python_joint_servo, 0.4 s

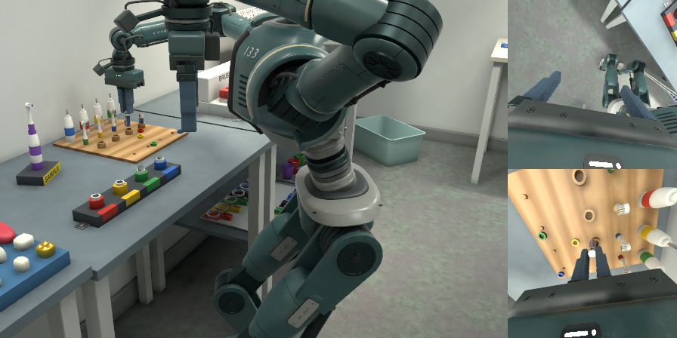R joints 107 71 -115 89 -84 81 -43, 458 -451 895, 0 1 -100, 86 -51 0, 13. L joints 31 122 5 126 136 -102 33, 233 345 1138, 0 0 -100, 0 -100 0, 110. Torso joints 344. Base. Camera 199 1117 1381, -7 -91 -40, -100 8 1
right.servo_j([1.869, 1.234, -2.008, 1.547, -1.465, 1.416, -0.754])
right.gripper.move(0.013)
left.servo_j([0.544, 2.129, 0.082, 2.194, 2.373, -1.775, 0.572])
left.gripper.move(0.110)
torso.move(0.344)
base.move(0.000, 0.000, 0.000)

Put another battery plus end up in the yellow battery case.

right.servo_j([1.927, 1.155, -1.988, 1.747, -1.443, 1.458, -0.483])
right.gripper.move(0.009)
left.servo_j([0.546, 2.127, 0.079, 2.197, 2.370, -1.773, 0.574])
torso.move(0.345)
